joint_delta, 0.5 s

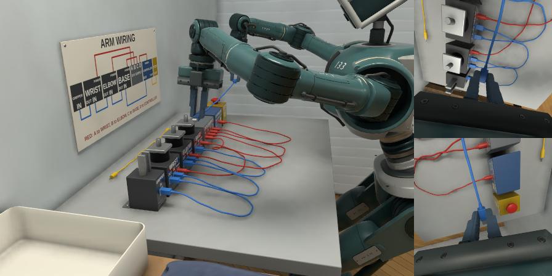R joints 112 48 -92 95 -82 102 -44, 485 -259 217, 10 -9 -99, 99 1 10, 14. L joints 111 46 -91 95 -82 103 -40, 483 242 215, 10 9 -99, -99 0 -10, 14. Torso joints 294. Base. Camera 189 1148 483, 27 -90 -34, -96 -27 -3

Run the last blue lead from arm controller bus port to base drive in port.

R500500500500500500500486 L500501500500500500500486 B500511500
